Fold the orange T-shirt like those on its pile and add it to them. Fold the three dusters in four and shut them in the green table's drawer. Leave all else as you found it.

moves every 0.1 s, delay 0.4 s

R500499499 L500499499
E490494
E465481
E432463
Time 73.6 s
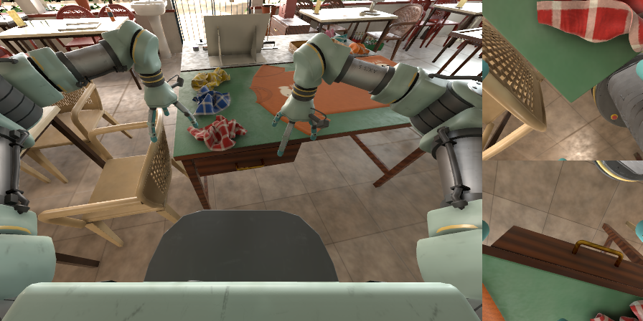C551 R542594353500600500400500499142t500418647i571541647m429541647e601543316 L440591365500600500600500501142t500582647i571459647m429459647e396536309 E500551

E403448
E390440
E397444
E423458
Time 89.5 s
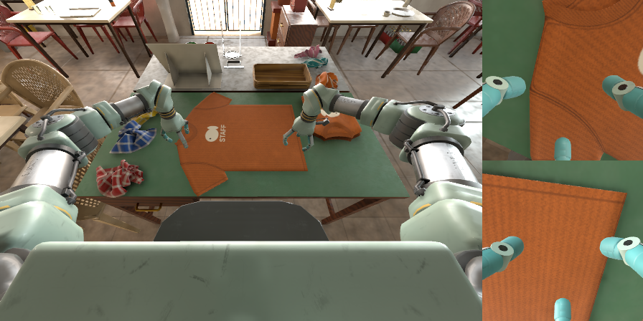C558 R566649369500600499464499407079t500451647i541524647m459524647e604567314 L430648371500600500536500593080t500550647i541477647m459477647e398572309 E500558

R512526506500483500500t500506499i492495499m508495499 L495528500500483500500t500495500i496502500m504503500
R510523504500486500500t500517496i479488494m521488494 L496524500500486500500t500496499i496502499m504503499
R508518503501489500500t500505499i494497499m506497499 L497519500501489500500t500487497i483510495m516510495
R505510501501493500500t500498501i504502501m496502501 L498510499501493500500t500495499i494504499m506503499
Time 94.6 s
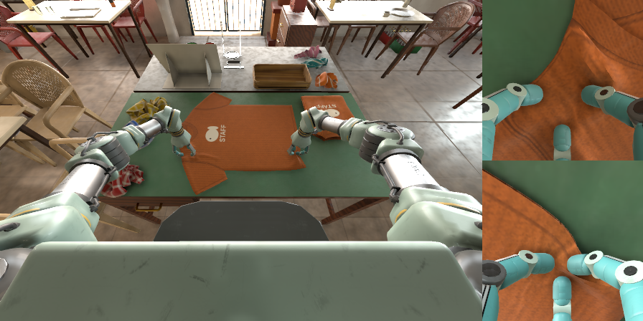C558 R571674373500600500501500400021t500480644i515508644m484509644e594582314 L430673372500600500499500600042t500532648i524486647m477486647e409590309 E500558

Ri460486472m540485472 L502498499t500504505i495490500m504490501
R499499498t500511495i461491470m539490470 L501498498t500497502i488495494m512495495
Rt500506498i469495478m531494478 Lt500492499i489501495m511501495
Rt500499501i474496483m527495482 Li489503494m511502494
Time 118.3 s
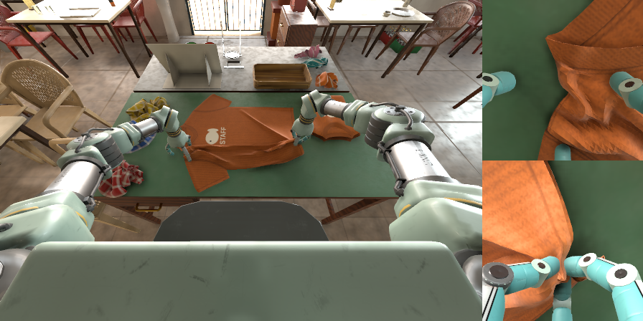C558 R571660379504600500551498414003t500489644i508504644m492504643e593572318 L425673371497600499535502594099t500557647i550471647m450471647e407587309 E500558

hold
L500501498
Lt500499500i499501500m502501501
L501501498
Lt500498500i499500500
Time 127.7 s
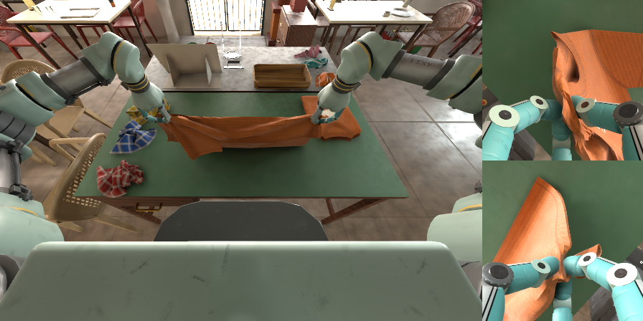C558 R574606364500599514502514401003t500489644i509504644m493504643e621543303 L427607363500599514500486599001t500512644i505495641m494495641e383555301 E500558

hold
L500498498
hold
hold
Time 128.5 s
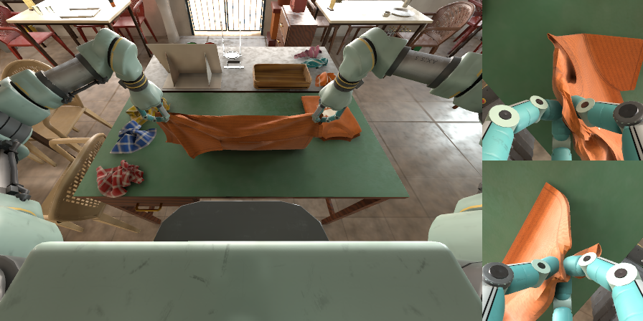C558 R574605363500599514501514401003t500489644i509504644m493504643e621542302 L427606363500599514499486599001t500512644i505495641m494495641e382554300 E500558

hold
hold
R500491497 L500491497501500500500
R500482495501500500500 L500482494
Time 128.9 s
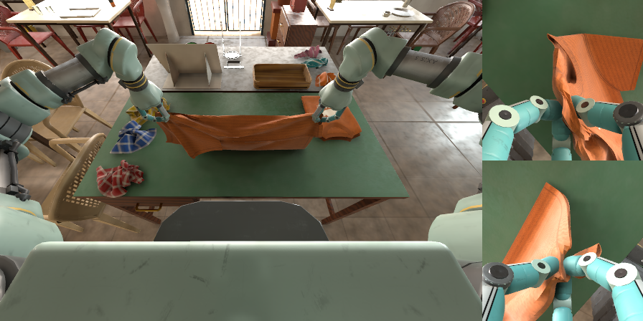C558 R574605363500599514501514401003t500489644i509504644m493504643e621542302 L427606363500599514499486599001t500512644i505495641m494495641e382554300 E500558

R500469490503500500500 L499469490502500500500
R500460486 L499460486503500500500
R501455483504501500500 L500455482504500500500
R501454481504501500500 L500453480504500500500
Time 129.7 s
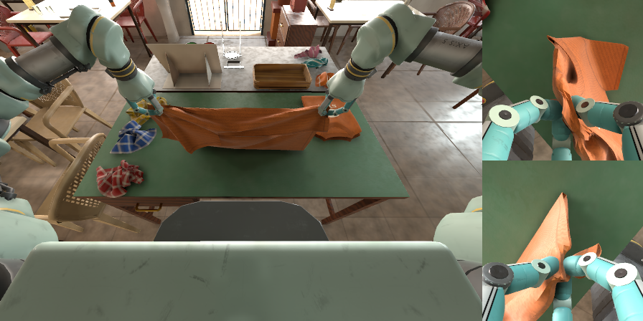C558 R574592359500598518501518402003t500489644i509504644m493504643e623537299 L427593359499598518499482598001t500512644i505496641m494495641e380548298 E500558

R500463474504500500500 L500463474504500500500
R500465473504500500500 L500464472504500500500
R501467472504500500500t500525483 L500467472504500500500
R501469471503500500500 L499469471503500500500
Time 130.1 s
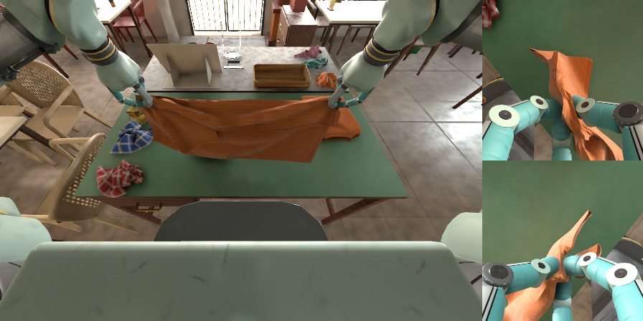C558 R574579353500598522501522402003t500489644i509504643m493504643e626530294 L427579352499598522500478598001t500512644i505496641m494495641e377541294 E500558

R500471470502500500500 L499471470502500500500
R500473469502500500500 L500473469502500500500
R500475467 L500474467
R500476465501500500500 L500476465
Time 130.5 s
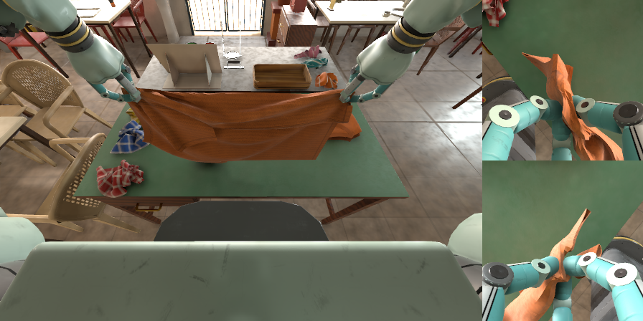C558 R574568345500596526501526404003t500489644i509504643m493504643e629526289 L427568344499596526499474596001t500512644i505496641m494495641e374535290 E500558

R500477462501500500500 L500477462501500499500
R500478460501500500500 L500478460
R500479458 L500479458501500500500
R500480457501500500500 L500480456501500500500
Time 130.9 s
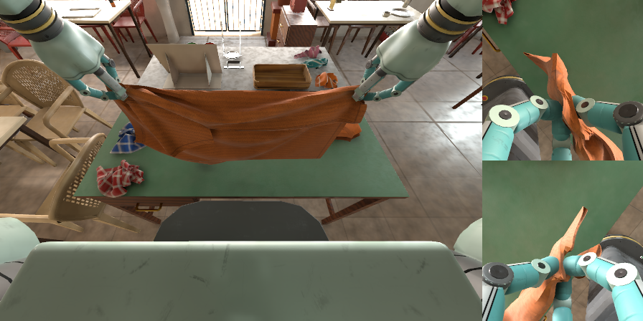C558 R574559335500596529501529404003t500489644i509504643m493504643e632522283 L427559334499596529500471596001t500512644i505496641m494495641e372531285 E500558

R500482455 L500482455
R500485455501500500500 L500484455501500500500
R500488459 L499488460
R500491467 L499491467
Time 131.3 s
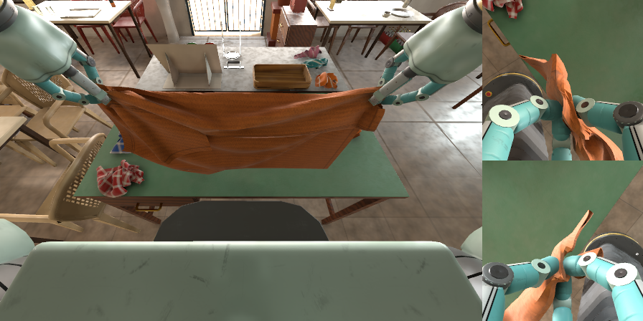C558 R574552323500595530501530405003t500489644i509504643m493504643e634520278 L427552322500595530499470595001t500512644i505496641m494495641e370528280 E500558

R500494479 L500495479
hold
hold
hold
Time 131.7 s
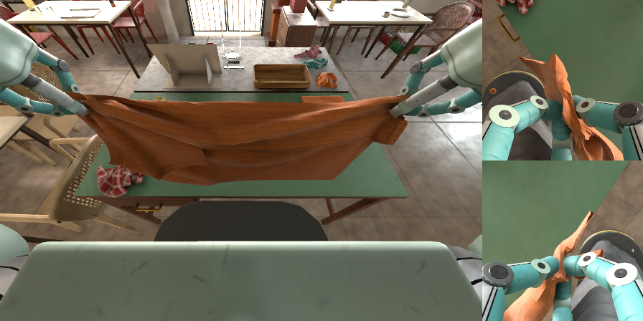C558 R574548309500595531501531405003t500489644i509504643m493504643e636518272 L427548308500595531499469595001t500512644i505496641m494495641e368525275 E500558

hold
L500498498
hold
R500499498
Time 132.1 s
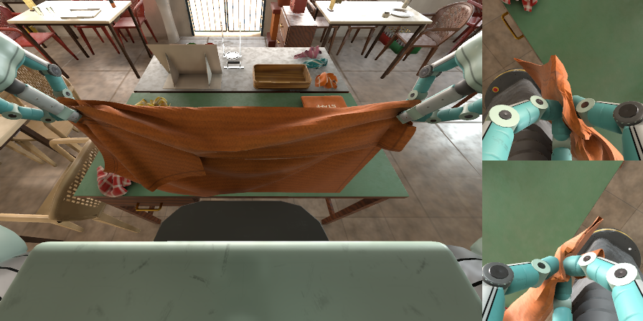C558 R574547306500595531501531405003t500489644i509504643m493504643e637518270 L427547305499595531499469595001t500512644i505496641m494495641e367524273 E500558

hold
hold
hold
hold
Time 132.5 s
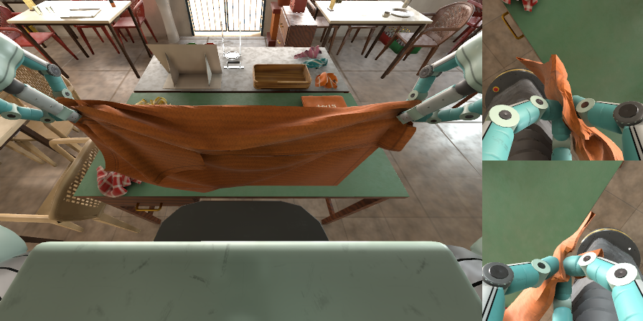C558 R574547306500595531501531405003t500489644i509504643m493504643e637518270 L427547305500595531499469595001t500512644i505496641m494495641e367524273 E500558

hold
hold
hold
hold
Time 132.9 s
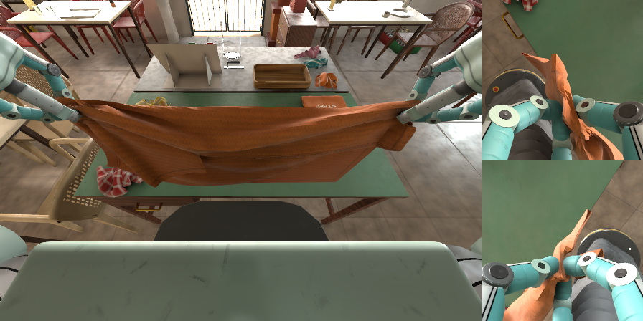C558 R574547306500595531501531405003t500489644i509504643m493504643e637518270 L427547305500595531499469595001t500512644i505496641m494495641e367524273 E500558

hold
hold
hold
hold
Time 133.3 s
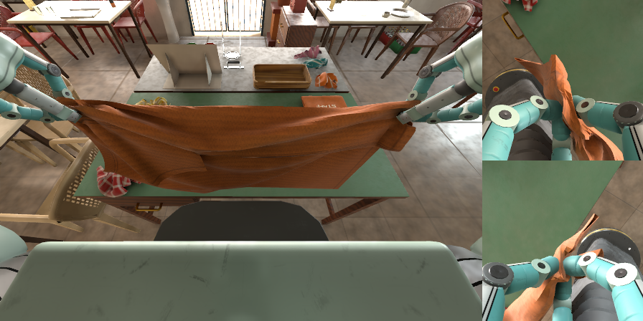C558 R574547306500595531501531405003t500489644i509504643m493504643e637518270 L427547305500595531499469595001t500512644i505496641m494495641e367524273 E500558

hold
hold
hold
hold
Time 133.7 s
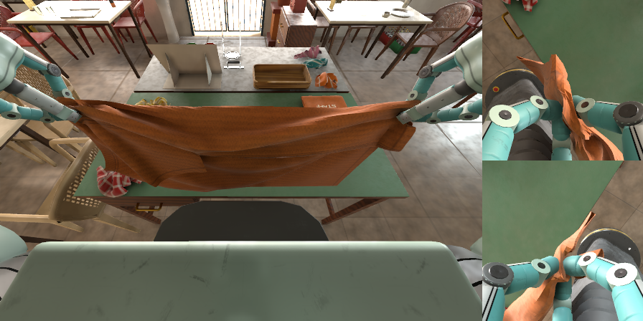C558 R574547306500595531501531405003t500489644i509504643m493504643e637518270 L427547305500595531499469595001t500512644i505496641m494495641e367524273 E500558

hold
hold
hold
hold
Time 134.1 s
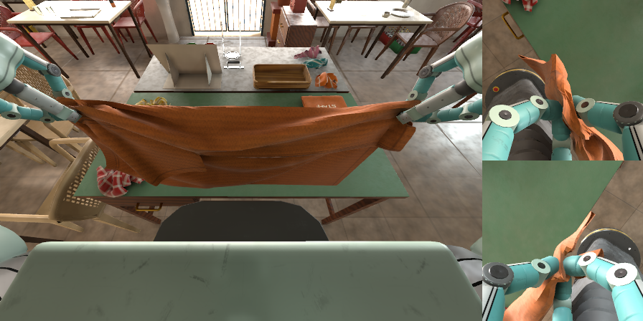C558 R574547306500595531501531405003t500489644i509504643m493504643e637518270 L427547305500595531499469595001t500512644i505496641m494495641e367524273 E500558

hold
hold
hold
R500499499
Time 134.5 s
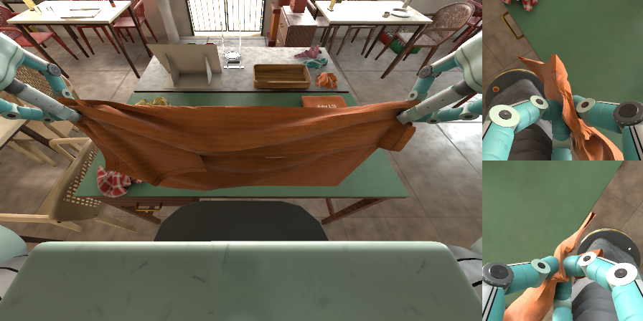C558 R574547306500595531501531405003t500489644i509504643m493504643e637518270 L427547305500595531499469595001t500512644i505496641m494495641e367524273 E500558

R500502499e500501498 L500502498e500505502
R500508499e500507498 L500508498e500511502
R500516498e500516498 L500517499e500519501
R500524498e500525500 L500525499e500526501
R500531499e501531501 L500531499e499532500
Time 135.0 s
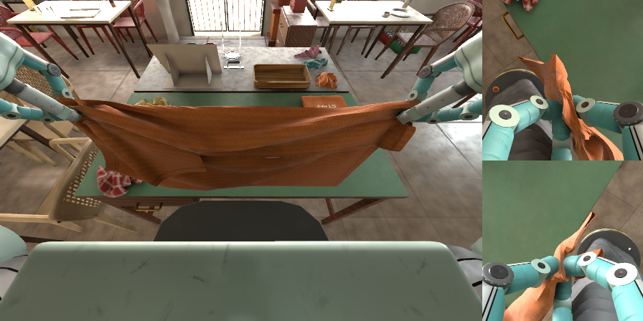C558 R574547306500595531501531405003t500489644i509504643m493504643e637518270 L427547305500595531499469595001t500512644i505496641m494495641e367524273 E500558

R500532499e500532501 L500532498e499533501
R500532499e500532501 L500531498e499532500
R500529498e500530501 L500529498e500531501
R500527498e500529501 L500527499e500529501
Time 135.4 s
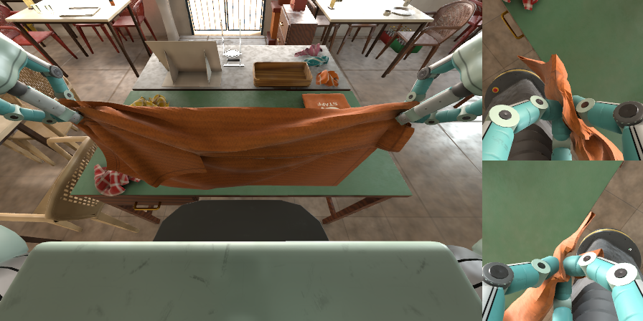C558 R574548306500595531501531405003t500489644i509504643m493504643e637516270 L427548305499595531500469595001t500512644i505496641m494495641e367523273 E500558

R500525498e500528501 L500525499e500528501
R500526499e500528501 L500526499e500528501
R500526499e500527501 L500525499e500528501
R500525499e500526501 L500525499e500527501
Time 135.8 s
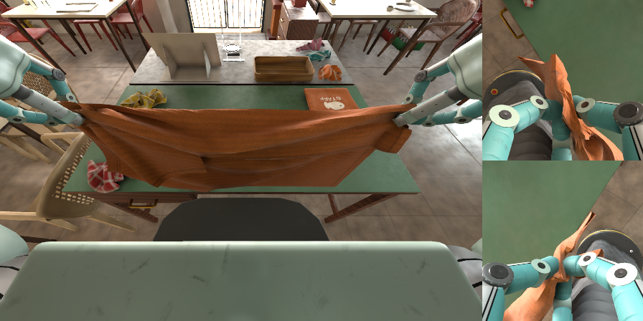C558 R574549306500595531501531405003t500489644i509504643m493504643e637517270 L427549305500595531499469595001t500512644i505496641m494495641e367524273 E500558

R500524499e500526501 L500524499e500526500
R500524498e499526501 L500524498e500526500
R500521498e499525500 L500521498e501524500
R500514498e498519500 L500515498e501519501
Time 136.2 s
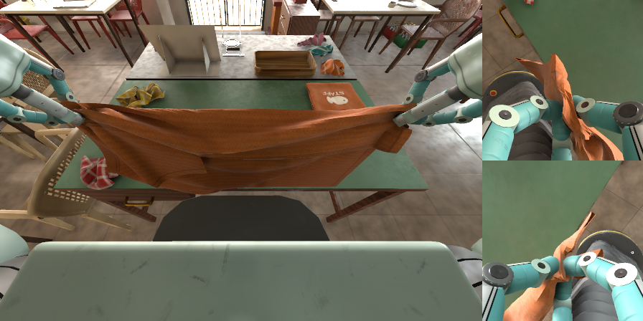C558 R574549306500595531501531405003t500489644i509504643m493504643e637517270 L427549305500595531500469595001t500512644i505496641m494495641e367524274 E500558

hold
R500501499
L500499499
hold
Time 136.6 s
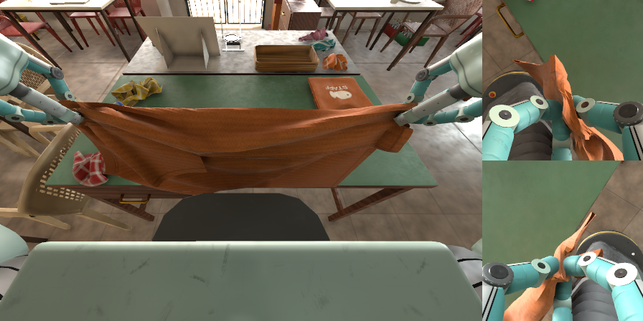C558 R574548306500595531501531405003t500489644i509504643m493504643e637517270 L427548305500595531499469595001t500512644i505496641m494495641e367524273 E500558

hold
hold
hold
hold
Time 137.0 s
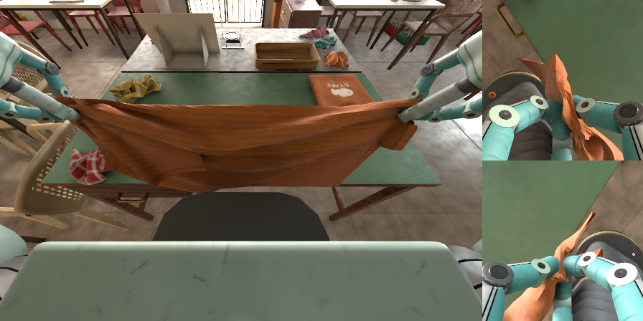C558 R574546306500595531501531405003t500489644i509504643m493504643e637517269 L427546305500595531499469595001t500512644i505496641m494495641e367524274 E500558

R500502505 L500502505
R500505513 L500505513
R501510525 L500510524499500500500
R501514534499501500500 L499514533
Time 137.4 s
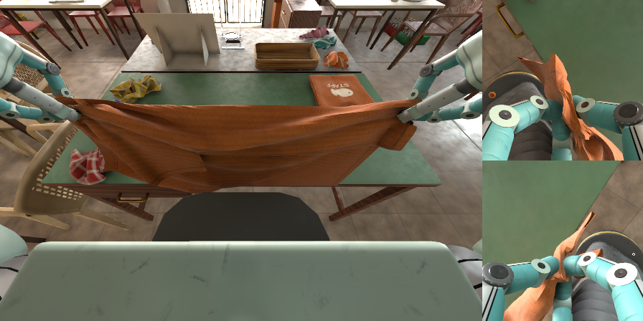C558 R574547306500595531501531405003t500489644i509504643m493504643e637517269 L427547305500595531499469595001t500512644i505496641m494495641e367524274 E500558

R501517539 L499517538498500500500
R501518540498500500500 L499518540
R501518540 L500518540499500500500
R501518539499500500500 L500518539499500500500
